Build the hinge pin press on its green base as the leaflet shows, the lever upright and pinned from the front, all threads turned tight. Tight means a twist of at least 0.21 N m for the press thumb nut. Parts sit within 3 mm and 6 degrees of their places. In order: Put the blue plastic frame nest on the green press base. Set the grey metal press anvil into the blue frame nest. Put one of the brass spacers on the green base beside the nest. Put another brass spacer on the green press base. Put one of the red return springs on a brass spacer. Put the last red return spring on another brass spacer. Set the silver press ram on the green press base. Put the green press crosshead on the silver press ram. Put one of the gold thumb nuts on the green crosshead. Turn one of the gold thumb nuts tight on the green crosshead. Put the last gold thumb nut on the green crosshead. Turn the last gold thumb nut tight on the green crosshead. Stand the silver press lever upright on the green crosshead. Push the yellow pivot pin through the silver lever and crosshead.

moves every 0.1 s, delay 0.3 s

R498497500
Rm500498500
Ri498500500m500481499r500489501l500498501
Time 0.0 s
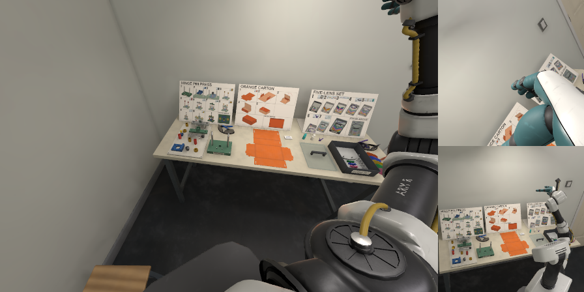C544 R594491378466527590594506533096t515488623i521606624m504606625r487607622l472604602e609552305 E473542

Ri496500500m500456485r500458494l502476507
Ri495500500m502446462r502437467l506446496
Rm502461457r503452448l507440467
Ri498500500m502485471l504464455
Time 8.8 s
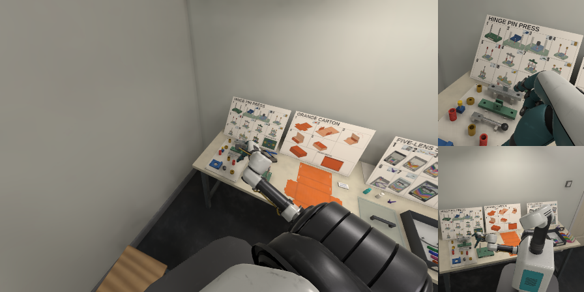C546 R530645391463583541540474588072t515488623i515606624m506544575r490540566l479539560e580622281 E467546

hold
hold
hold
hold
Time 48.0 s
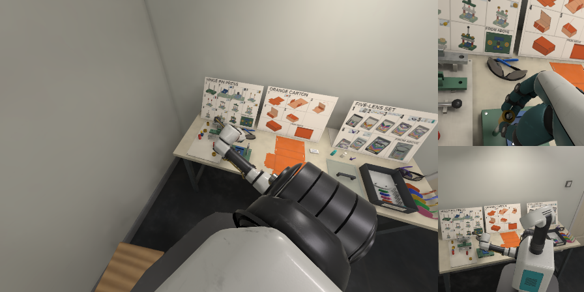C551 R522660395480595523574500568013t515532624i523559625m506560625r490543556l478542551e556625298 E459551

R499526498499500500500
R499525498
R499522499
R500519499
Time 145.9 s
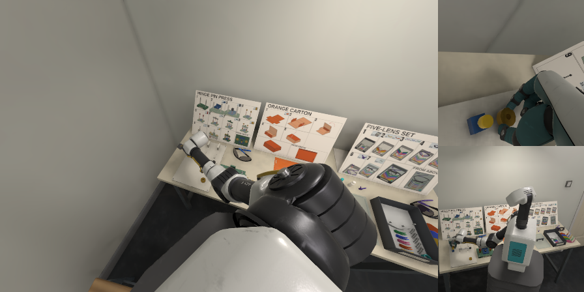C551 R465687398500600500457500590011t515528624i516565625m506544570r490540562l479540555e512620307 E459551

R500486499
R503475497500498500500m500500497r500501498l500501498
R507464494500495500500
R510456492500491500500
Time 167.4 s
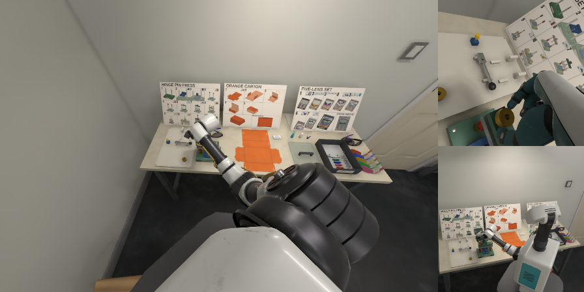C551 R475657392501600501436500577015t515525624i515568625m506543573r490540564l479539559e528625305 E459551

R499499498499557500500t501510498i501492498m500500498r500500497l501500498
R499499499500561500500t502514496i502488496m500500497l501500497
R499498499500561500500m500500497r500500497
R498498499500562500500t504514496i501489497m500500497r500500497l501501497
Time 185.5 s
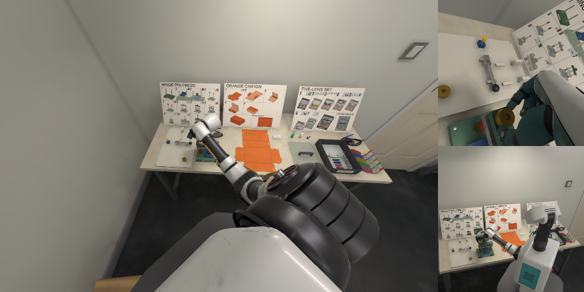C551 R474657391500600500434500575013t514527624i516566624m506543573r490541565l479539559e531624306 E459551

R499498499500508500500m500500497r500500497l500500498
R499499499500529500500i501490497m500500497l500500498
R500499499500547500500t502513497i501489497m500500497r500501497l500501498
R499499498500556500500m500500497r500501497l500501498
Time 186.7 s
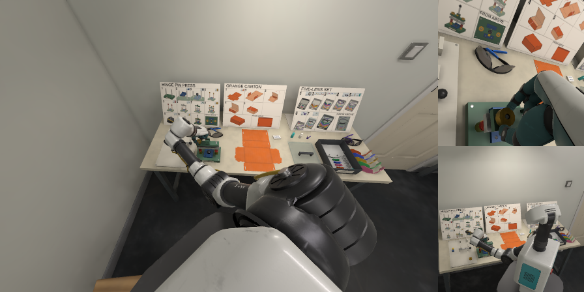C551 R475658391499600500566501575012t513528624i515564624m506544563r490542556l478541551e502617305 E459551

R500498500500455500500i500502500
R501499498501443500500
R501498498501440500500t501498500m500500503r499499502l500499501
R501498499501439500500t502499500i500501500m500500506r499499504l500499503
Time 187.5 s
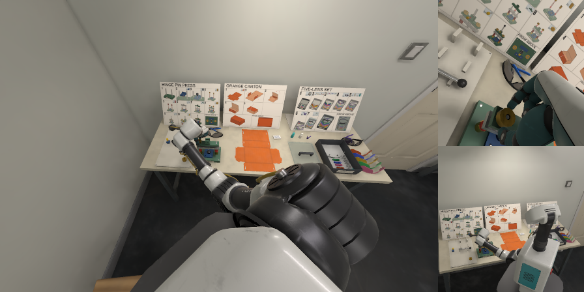C551 R475658392500600500505500600017t514524624i515568625m506544567r490541558l478541553e515625300 E459551

R499498499500484502500i500495500r500500502
R499498498500514501500t501500500i500499500
R500499498500538500500t500504499i500497499m500501499r500500499l500500499
R499499498500552500500t501509497i501492497m500500497r500500497l500500497
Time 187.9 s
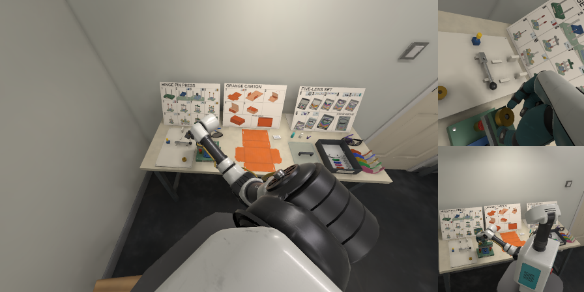C551 R474657391501600500436500577015t515525624i515568625m506543573r490540566l479539559e530624306 E459551

R499499499500558500500t501513496i502488496m500500497l501500497
R500499499500560500500m500500497r500500497
R500498499500562500500t502513497i501489497m500500497r500500497l501501498
R499498499500562499500t503513497m500500497l500500498
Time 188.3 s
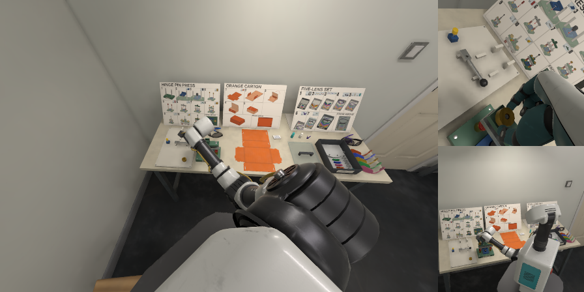C551 R474657391500600500473500596012t515527624i515565625m506544573r490540565l479539559e522626301 E459551

R499498499500561499500m500500497r500500497l500500498
R499497499501549499500t502507499i501494499m500500499r500500499l500500499
R500497499501526499500t501500500i501499500m500500502r500500501l500500501
R500498499500496499500t501498500i501502500
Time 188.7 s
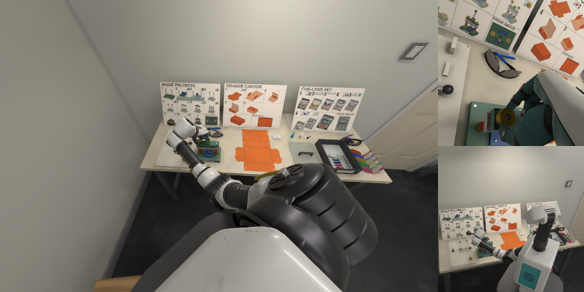C551 R475658391499600499555501583011t513528624i515564624m506544569r490540561l479540555e504620303 E459551

R500498499500468500500t501498500
R501498499500449500500
R501498498500441500500
R500498499500439500500
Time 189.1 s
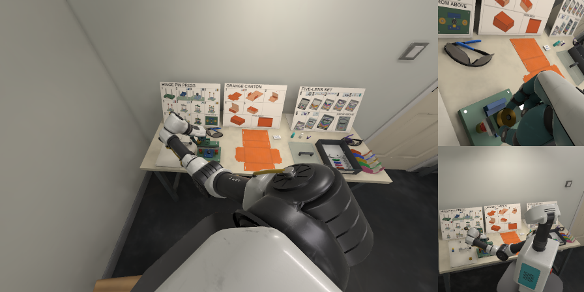C551 R475658391500600500582500557013t513526624i516565625m507543569r490540561l479540555e498613308 E459551

R500498500501440500500
R500498500501441500500r500500501l501500501
R499498499501443501500t500499500i499501500m500500501r500500502
R499498499500449501500t502499501i499499501m500500505r500500504l500499504
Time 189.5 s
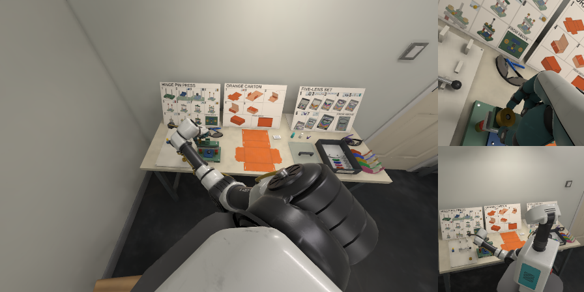C551 R475658391500600499518501598015t513525624i516566625m506544570r490540561l479540556e512624300 E459551

R499498499500470501500
R499498499500496501500t502502500i500501500l500500502
R499498498499524501500t501510498i501494498m500500499r500501500l500501499
R500499498499545500500t500504500i500498500m499500500r500500501l500501500
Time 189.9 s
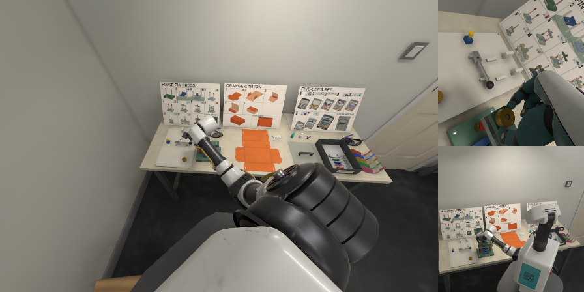C551 R474658391501600501441500581016t514524624i515567625m507543571r490540564l479539558e529625305 E459551

R500499498500555500500t500505499i500496499r499500500
R500499499500558500500t502509498i501491498m500500497r500500497l500500498
R499499499500560500500t503514496i502486496
R499499499500562499500m500500497r500500497l501500497
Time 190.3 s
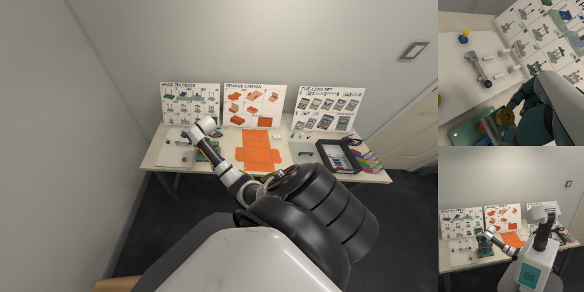C551 R474658391500600500462500592012t514527624i516565625m506543574r490540566l479539559e524626302 E459551

R499498499500561499500m500500497r500500497l501501498
R499498499500558499500t503512497i501489497l501500498
R499498499500540499500t502505499i500496499m501500500r500501500l500499500
R500498498500514499500t502499500i500501500m500500502r500500502l500500502
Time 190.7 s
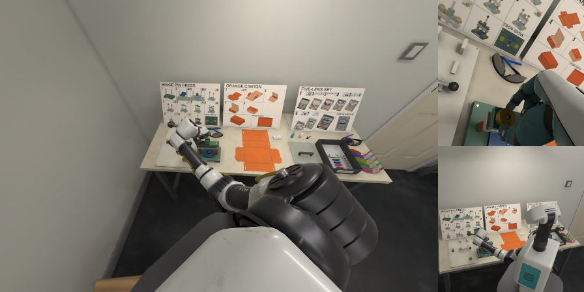C551 R475658391499600500545501589011t514528624i516564625m506544571r490540563l479540557e507621302 E459551

R500498498500484500500t503497500i500503500l500500501
R500498499500459500500t503497500i500503500l500500501
R501498499500445500500
R501498499500440500500t501499500m500500501r500500501l500500501
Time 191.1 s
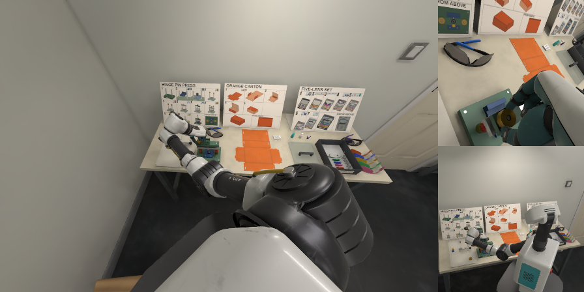C551 R475658391500600500585500553012t510527624i516565625m507544570r490540562l479539556e497612309 E459551

R500498499501439500500i499502500m500500502r500500502l500500502
R500498500501440500500t501499500m500500502
R499498500501442500500i499502500m500500502r500500502
R499498500500443501500
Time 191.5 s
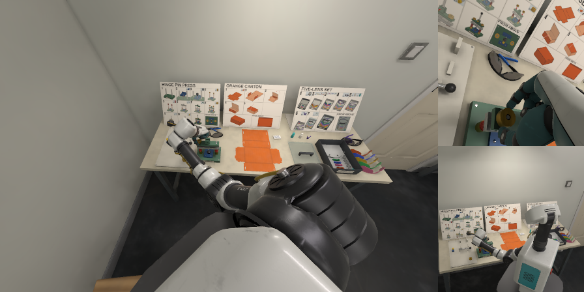C551 R475658391500600499531501595016t513524624i516568625m506544571r490540563l478539557e509623301 E459551

R499498499500456501500t501504500i500496500m500500501l501500501
Ri500496500m500500501
Ri500496500
Rt501499500i499500500
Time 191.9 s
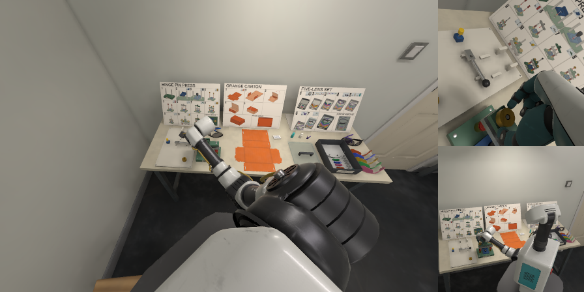C551 R475658392501600500449500586018t514524624i515570625m506544573r490540566l478539559e527625304 E459551

Rt501504499i501495499m500500499r500500499l500500499
Rt501509498i501491497m500500497r500500497l500500497
R500498500500501500500t501506499i501494498
Rt501506499m500500497r500500497l501500497
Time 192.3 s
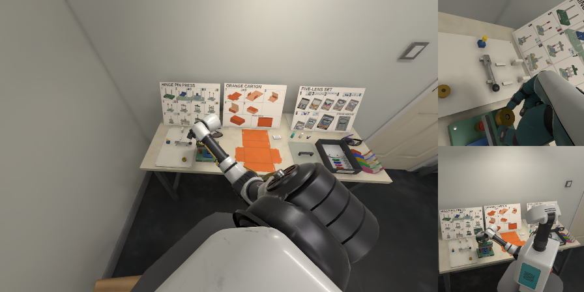C551 R474658391500600500434500575014t515526624i515567625m506543574r490540566l479539560e530624306 E459551

Rt501507499i501495499m500500497r500500497
R500498499500504500500m500500497r500500497l500500498
R500498499500522500500i500494499m500500497r500500497l500500498
R500499499500542500500t501508498i500493498m500500497r500500497l500500498
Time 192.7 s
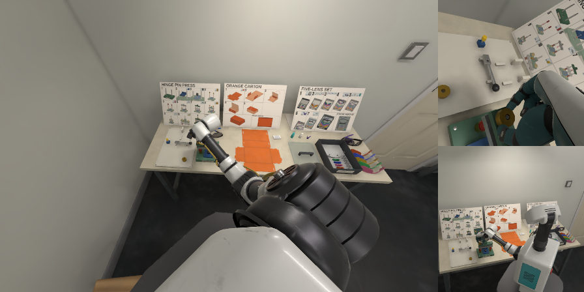C551 R474658391500600500435500576012t515527624i516565624m507544570r490540562l479539556e530624306 E459551

R499499498500554500500t501510498i500491498m500500497l500501498
R498498497500558500500t503512497i501491498m500500497r500501498l500501498
R498498498500560500500t505513497i501490498
R498499499500562499500t508513497i502490497m500501498r499501499l500501499
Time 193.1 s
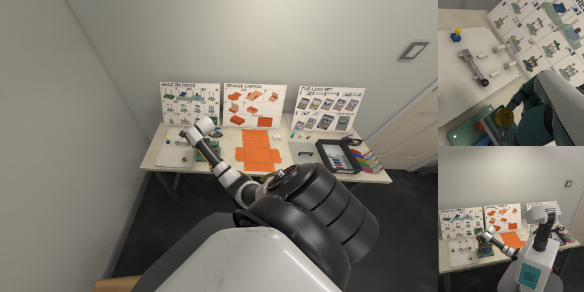C551 R475658392500600499469500595011t513527624i516564624m507544566r491540559l479540553e525626302 E459551

R498499499500562499500r499501499l500501499
R499498498500560499500t509511497i501491497
R500498498500542499500t504505499i499496499
R499498498500517499500t501499500i499500500m500499501r501499501l500499501
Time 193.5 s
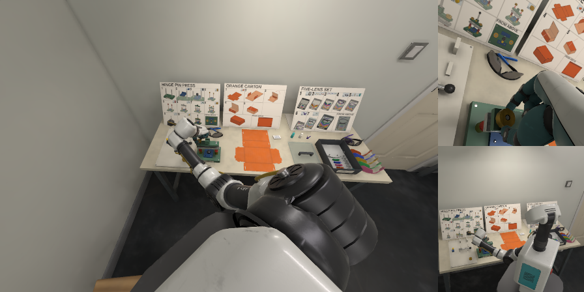C551 R475658392499600499552501585011t510528623i516564625m507544563r490541557l478541552e507621302 E459551

R498498500500486500500t502496501i500503501
R499498500500461500500t502495500i500504500
R500499499500446500500t502497500
R501498498501440500500t501499500
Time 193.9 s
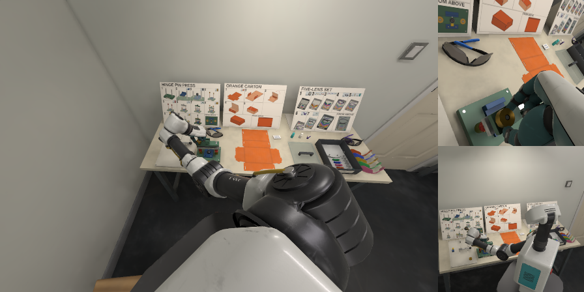C551 R475658391500600500584500555012t507528623i515565625m507544564r490541557l478541552e497612309 E459551

R501498499501439500500t503499501i500502501m500500504r499500503l501499502
R500498499501440500500t504499501m500500506r499499504l501499504
R499498500500441500500i500502500m500500506l500499503
R499498499500443501500t503500501m500500506r500501504
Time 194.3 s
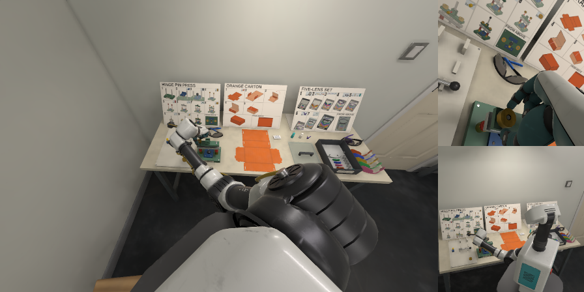C551 R475658391500600500522500598017t510524623i515568625m507544564r491540558l478540552e509623300 E459551

R499497499500454501500t502500500m500500502r500501504l500500502
R500498499500475501500m500500502
R499498499500492501500m499500502r500500502
Rl500500502
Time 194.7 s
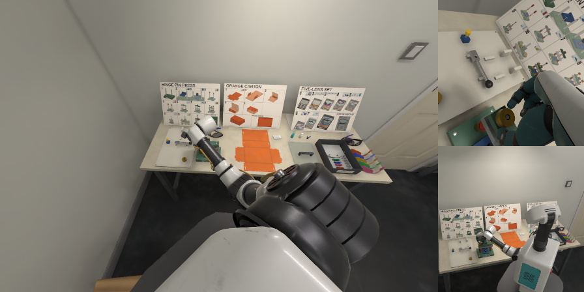C551 R475658392501600500443500582019t514523625i516570625m507543572r490540563l478539556e526625303 E459551

hold
hold
R500499498499508500500l501500501
R500499497499515500500
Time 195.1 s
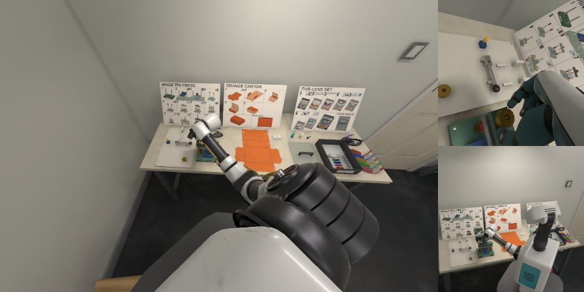C551 R474657392500600501433500574019t515523624i516570625m506543574r490540566l478539558e531624306 E459551

R500499497500512500500
R500498498500505500500
hold
hold
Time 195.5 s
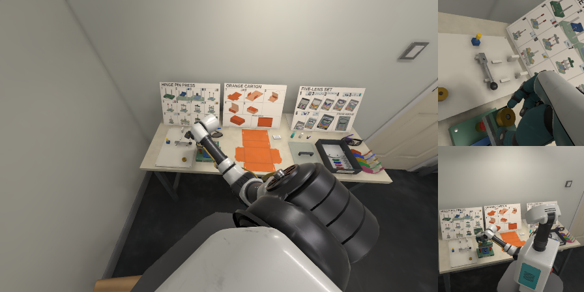C551 R474658391500600499443500582019t515523624i516571625m506543574r490540566l479539559e529625305 E459551

Rt500504500i499497500
hold
Rt500504500i500496500
Rt500504500i500496500
Rt500504500i500496500
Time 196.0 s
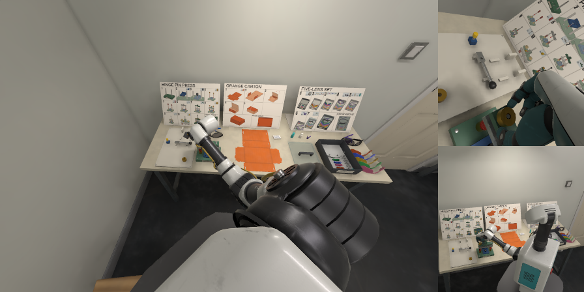C551 R474658391500600499445501583018t515524624i515570625m506543574r490540566l479539560e528625304 E459551

Rt500504499i500496499
Rt502519494i503480494m500500498r500500498l500500498
Rt504533486i506467485m501500497r500500497
Rt505538481i508462480m501500497r500500497l501500497
R499498499500504500500t504539481i508461479m500500497r500500497
R498498499500509500500t503538482m500500497r500500497l501501498
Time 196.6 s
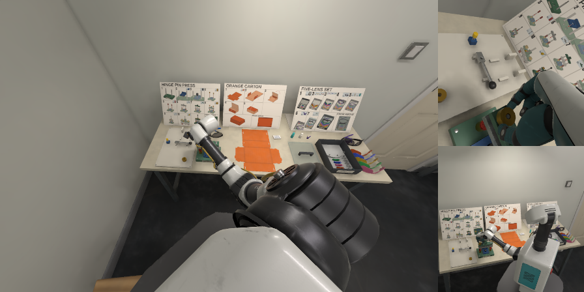C551 R475658391500600499445500583011t515529624i515566625m506543574r490540565l479539559e528625304 E459551

R498498499500512500500m500500497r500500497l500500498
R498498499500513500500m500500497r500500497l500500498
R499498499500512500500
R499498500500512500500t507538482m500500497r500501497l500501498
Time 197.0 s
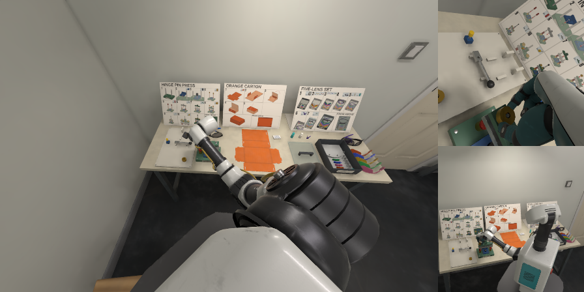C551 R474658391500600500450500587009t515531624i515566625m507543569r490540561l479540556e527625303 E459551

R500498500500512500500
R500498500500513499500
R500498499500513499500t511538481i507463481m500501498r499501499l500501499
R500498499500513499500
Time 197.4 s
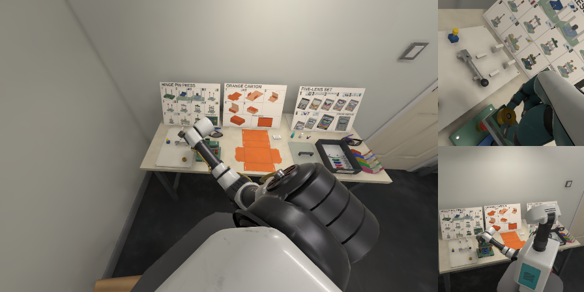C551 R474658391499600500466500594008t511531624i516565625m507543566r490540558l479540553e524626301 E459551

R501498499500513500500
R501498499500513500500t514538481m500501499r500502499l500501499
R501498499500512500500
R502498499500512499500t517539481
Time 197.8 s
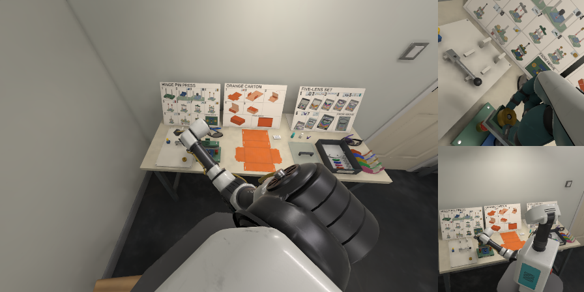C551 R475658391500600500484500599008t508531623i516564625m507544563r490541557l478541552e520626300 E459551

R502498498500510499500
R502498498500507499500t520539481i506465482
R502498498500506499500
R502498498500505500500
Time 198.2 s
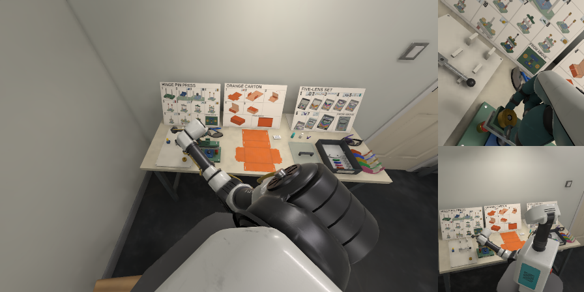C551 R474658391499600500501500600008t506531623i517563624m507545562r490543556l478542551e516625299 E459551

R500498498500498500500t521539480
hold
Rt522540479
hold
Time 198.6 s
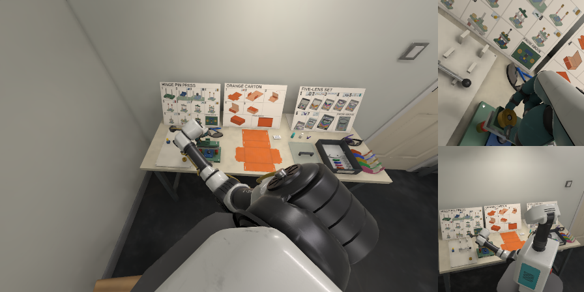C551 R474658391499600500509500600008t506531623i517563625m507545562r490543556l478542551e514625299 E459551

hold
Rt512522493i502481493
Rt499500500i500499500
Rt500498500i500502500
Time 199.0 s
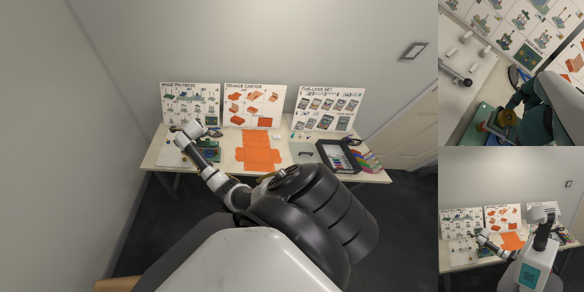C551 R474658391499600500505500600009t507531623i517564625m507545562r490543556l478542551e515625299 E459551

Rt501496500i500504500
Rt504489500i499509500m500499503r500499502l500499501
Rt507490500i499510500m500499506r500497504l501498505
R500498499t506495501i499505500r500499505l500499503
Rt504500501i499499500m500500506r500499503l501499505
R500497499500499500500m500500506r500500502l500500503
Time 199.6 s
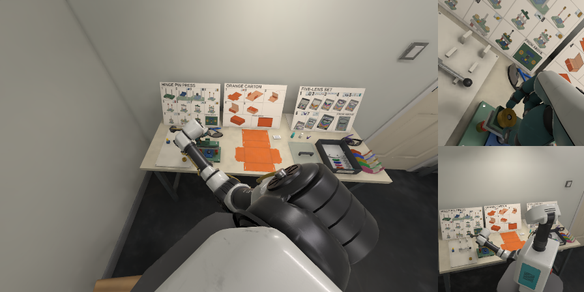C551 R474658391499600500506500600017t508525623i517569625m507545563r490543556l478542551e514625299 E459551

R500496499500496500500r500500502l500500502
R500493499501491500500t501501500r500500502l500500502
R501490499501487500500r500500502
R501488499500484500500m499500501r500500502
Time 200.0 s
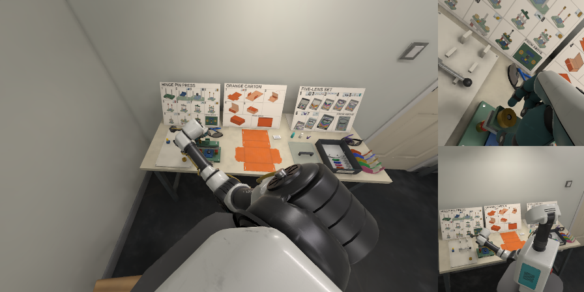C551 R474658391499600499505501600023t514520624i516573625m507544571r490541561l478540557e514625299 E459551

R500488498500483500500r500500502l501499501
R498491497500482500500r500500502
R494496496500482500500
R488503493500482500500t500499500i499501500r500499501
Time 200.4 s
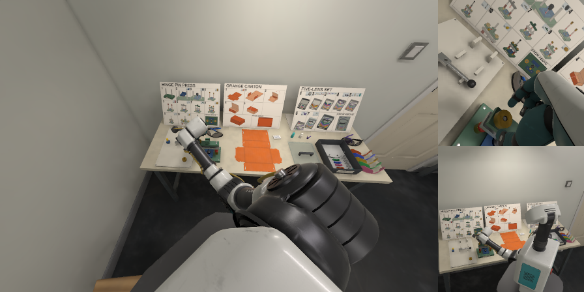C551 R474655391500600500488500599022t515521624i515572625m506544574r490541564l478540559e518625300 E459551

R479512489500482500500
R473518486500482500500i500502500
R471520486501481500500i500501500
R472521486501481500500t501499500i500501500
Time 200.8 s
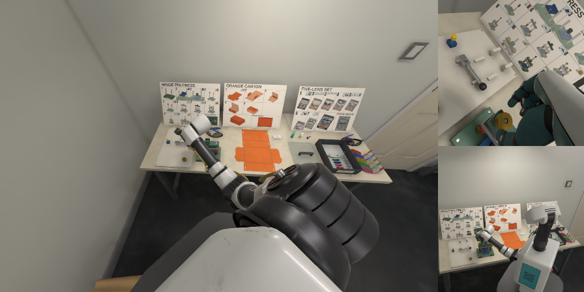C551 R472654390500600500463500593023t515521624i515573625m506544574r490540566l479539559e521625301 E459551

R475522487500482500500
R478524488500483501500
R481526490500483501500t500499500
R484525491500484500500
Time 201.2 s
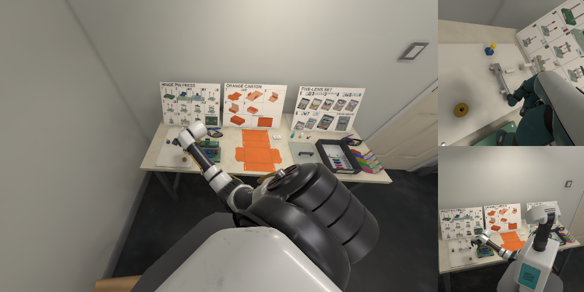C551 R461662385501600501439500580024t515520624i515574625m506544574r490540566l479539559e517626299 E459551

R487519493500488500500
R491513495500492501500
R495507497500495501500
R498503498500497500500
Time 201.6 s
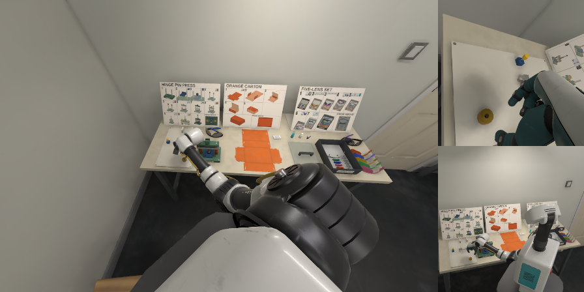C551 R452674381501600500422500562025t515519624i515574625m506544574r490540566l479539559e513625299 E459551

hold
hold
hold
R500501499501502500500
